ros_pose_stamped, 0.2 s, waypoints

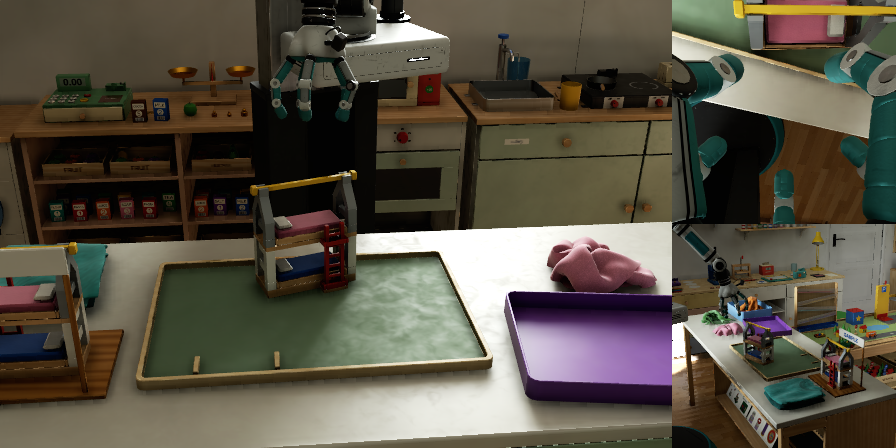R 382 -201 285, 23 -15 -96, -81 -57 -11, 99, tips 0 -58 147, 55 -18 147, 34 47 147, -34 47 147, -55 -18 147. Base. Camera 1607 -716 703, -82 37 -43, 41 91 0
pose: {position: {x: 0.3816, y: -0.2015, z: 0.2854}, orientation: {x: 0.875, y: -0.463, z: 0.140, w: 0.012}}
gripper: {position: 0.0991}
thumb: {thumb_x: 0.0000, thumb_y: -0.0576, thumb_z: 0.1468}
index: {index_x: 0.0552, index_y: -0.0180, index_z: 0.1469}
middle: {middle_x: 0.0337, middle_y: 0.0466, middle_z: 0.1467}
ring: {ring_x: -0.0337, ring_y: 0.0466, ring_z: 0.1465}
little: {little_x: -0.0550, little_y: -0.0179, little_z: 0.1465}
base: {forward: 0.0000, left: 0.0000, turn_left: 0.000}

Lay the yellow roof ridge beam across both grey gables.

finished: true
